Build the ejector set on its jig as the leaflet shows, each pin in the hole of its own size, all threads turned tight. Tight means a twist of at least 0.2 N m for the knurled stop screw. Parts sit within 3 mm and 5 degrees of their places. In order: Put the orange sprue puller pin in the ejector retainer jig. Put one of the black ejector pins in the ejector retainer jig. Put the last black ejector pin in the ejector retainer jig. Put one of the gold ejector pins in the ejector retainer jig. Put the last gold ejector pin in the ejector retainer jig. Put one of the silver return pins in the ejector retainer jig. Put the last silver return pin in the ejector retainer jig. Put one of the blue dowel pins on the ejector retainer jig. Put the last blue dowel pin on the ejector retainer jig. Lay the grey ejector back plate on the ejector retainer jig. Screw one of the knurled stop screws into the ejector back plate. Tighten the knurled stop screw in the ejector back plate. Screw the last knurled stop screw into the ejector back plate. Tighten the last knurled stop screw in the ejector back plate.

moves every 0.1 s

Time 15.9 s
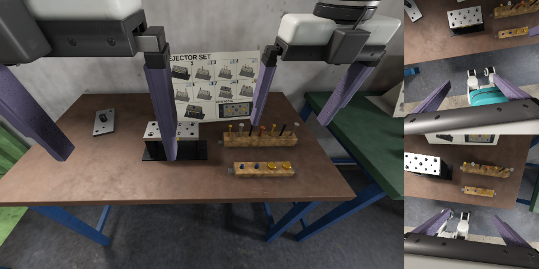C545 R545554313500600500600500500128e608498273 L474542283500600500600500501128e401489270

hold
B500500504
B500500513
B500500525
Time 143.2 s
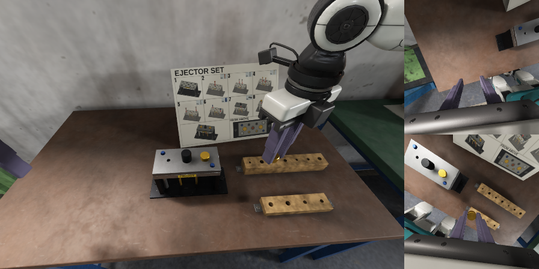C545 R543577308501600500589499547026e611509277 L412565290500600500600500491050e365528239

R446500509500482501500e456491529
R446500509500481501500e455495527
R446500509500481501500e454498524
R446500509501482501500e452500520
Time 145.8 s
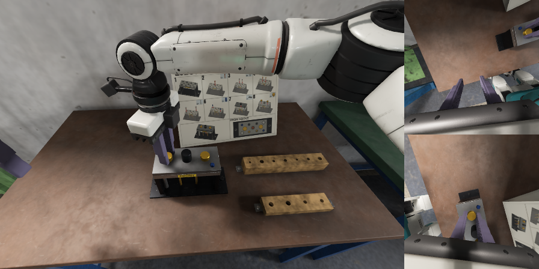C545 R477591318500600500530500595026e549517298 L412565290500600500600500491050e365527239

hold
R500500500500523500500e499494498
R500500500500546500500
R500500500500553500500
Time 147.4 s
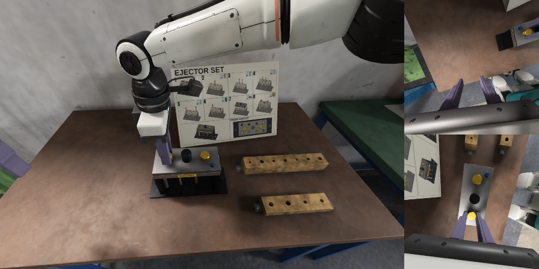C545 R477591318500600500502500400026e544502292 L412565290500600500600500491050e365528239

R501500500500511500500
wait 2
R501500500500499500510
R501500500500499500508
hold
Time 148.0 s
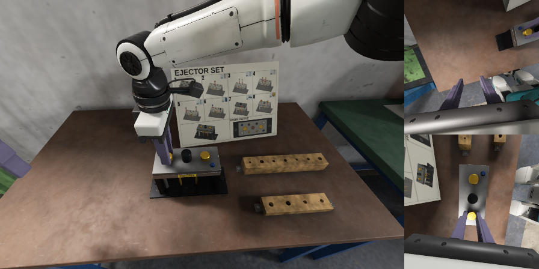C545 R477591318500600500497500400026e544502291 L412565290500600500600500491050e365527239

hold
hold
hold
R499500500500496500500
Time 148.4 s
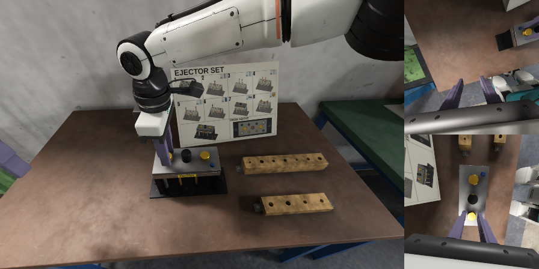C545 R477591318500600500498500400034e544502291 L412565290500600500600500491050e365527239

R500500500500477500500
R500500500500457500500
R500500500500448500500e504510506
R500500500500447500500
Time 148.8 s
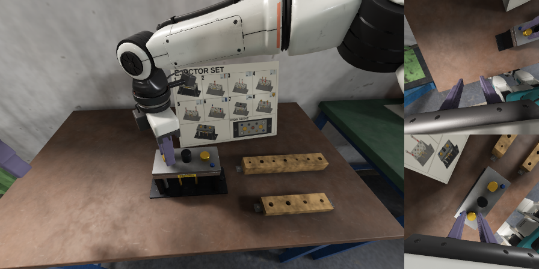C545 R477591318500600500559500419034e546505293 L412565290500600500600500491050e365527239

R500500500500446500500
R500500500500446500500e503510505
R500500500500447500500
R500500500500446500500
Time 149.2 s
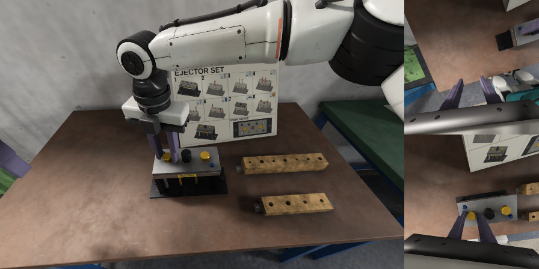C545 R477591318500600500599500488034e548510296 L412565290500600500600500491050e365527239

R500500500500446500500e502509504
R500500500500447500500
R500501500501447500500
R500500500501446500500e501506502
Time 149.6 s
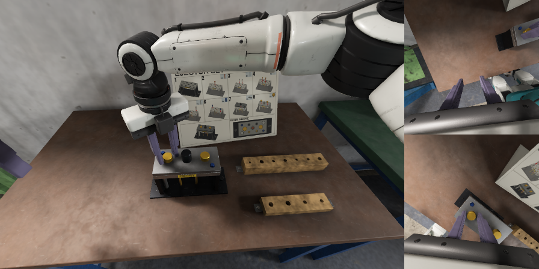C545 R477592318500600500577500564034e549515298 L412565290500600500600500491050e365528239

R500500500500446499500
R500500500500446499500
R500501499500446500500e501506502
R500500500500447500500
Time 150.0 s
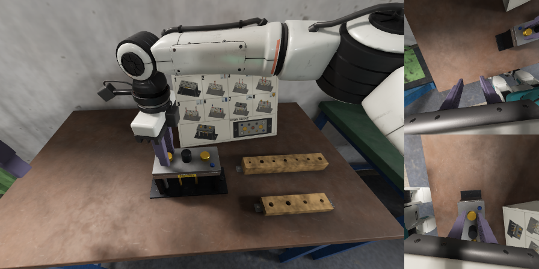C545 R477591318500600500515500599034e549518298 L412565290500600500600500491050e365527239

R500499500500447500500
R500500500500446500500e502507502
R501501501500446500500
R500500500500446500500e501505501
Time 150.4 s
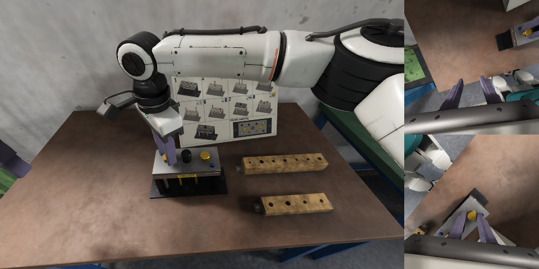C545 R477592318500600500430500571034e550521299 L412565290500600500600500491050e365528239

R500500500500447500500
R500499500500447500500
R500500500500446500500e500505501
R500501500500446501500
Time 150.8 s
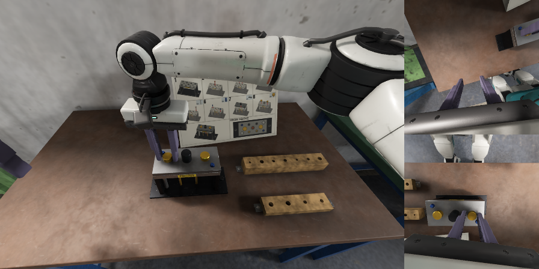C545 R477591318500600500400500497034e550523300 L412565290500600500600500491050e365528239

R500500500500446501500e501503501
R500500500500446500500
R500500500501447500500
R499500500500450500500e500503500
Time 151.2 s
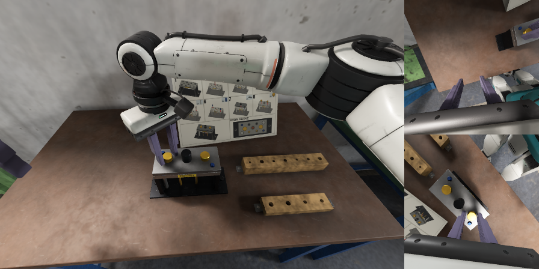C545 R477591318500600500433500425034e550526300 L412565290500600500600500491050e365527239

R500500500500469500500
R500500500500490500500
hold
R500500500500500500482
hold
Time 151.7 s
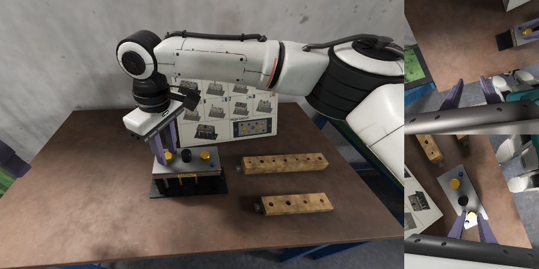C545 R477591318500600500448500414034e550525300 L412565290500600500600500491050e365527239

hold
hold
hold
hold
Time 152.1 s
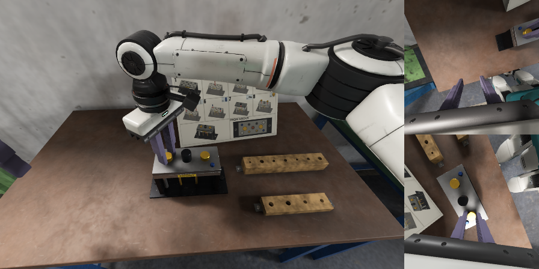C545 R477591318500600500448500414026e550525300 L412565290500600500600500491050e365527239

R500500500500504500500
R500500500500523500500
R500500500500543500500e501495499
R500500500500552500500
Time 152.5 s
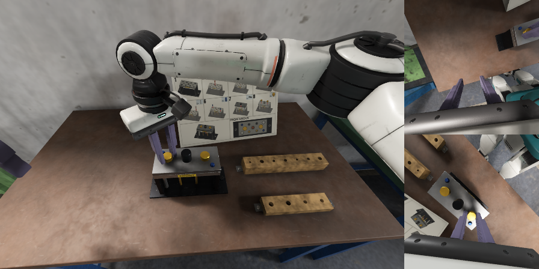C545 R477591318500600500417500445026e550525300 L412565290500600500600500491050e365527239

R500500500500554500500
R500500500500554500500e500494499
R500500500500554500500
R501500500500554500500
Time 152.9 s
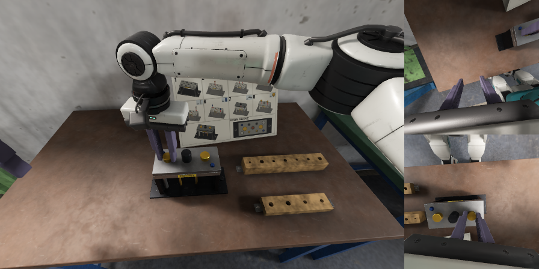C545 R477591318500600500401500514026e550523300 L412565290500600500600500491050e365527239

R501500501500553500500e500494499
R501500500500553500500
R501500500500554500500
R501500500500554500500e499492498
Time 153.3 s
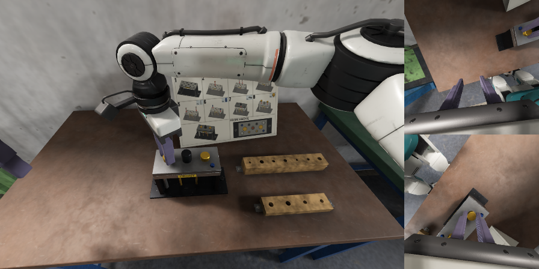C545 R477592318500600500451500587026e550521299 L412565290500600500600500491050e365528239

R501500500500554500500
R501500500500554500500
R501500500500554500500e499492498
R501500500500554500500
